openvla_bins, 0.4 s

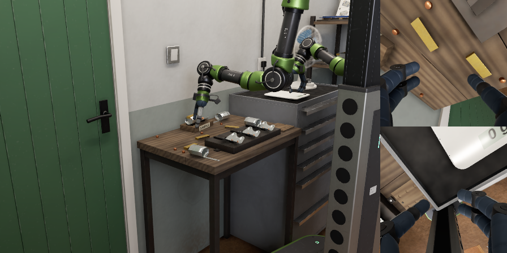R 567 -198 1967, 2 96 28, 95 -10 29, 39, tips 0 -29 145, 12 28 146, -12 28 146. L 33 -27 1706, -19 88 44, -2 44 -90, 68, tips 0 43 145, 12 -42 147, -12 -42 147. Base. Camera 558, -2 -96 -28

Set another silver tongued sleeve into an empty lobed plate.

128 128 128 128 128 128 79 128 128 128 128 128 128 128 128 128 145 144 69 97 218 126 139 128 128 128 128 128 128 128 128 128 128 128 128
